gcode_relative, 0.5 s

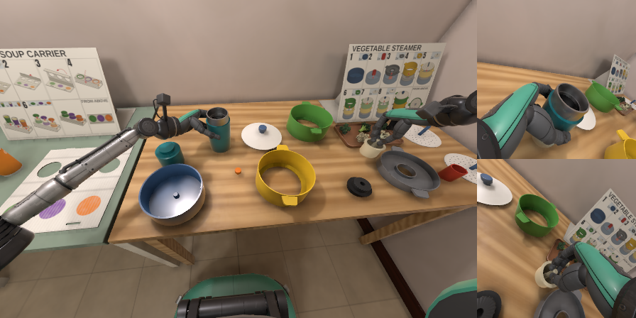R 499 -484 107, -1 0 -100, 100 6 -1, 2, tips 15 38 124, 24 54 125, 6 56 125, -10 43 56, -22 42 51. L 612 23 89, -9 -88 -46, -100 10 -1, 73, tips 15 -2 124, 23 -90 125, 6 -90 125, -10 -43 57, -22 -42 51. Base. Head -5 39. Camera 169 -7 448, 64 -6 -77, -8 -100 2

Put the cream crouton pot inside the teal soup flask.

T1 G91 G1 X20.3 Y99.1 Z45.0 A0.1 B-0.1 C9.0 S0.0
T1 M100 (thumb) 0.5 2.6 -0.8
T1 M100 (index) -0.5 -2.2 -1.0
T1 M100 (middle) 0.3 -1.7 -0.8
T2 G91 G1 X0.0 Y0.0 Z0.0 A0.0 B0.0 C0.0 S58.2
T2 M100 (ring) 0.1 0.1 -1.0
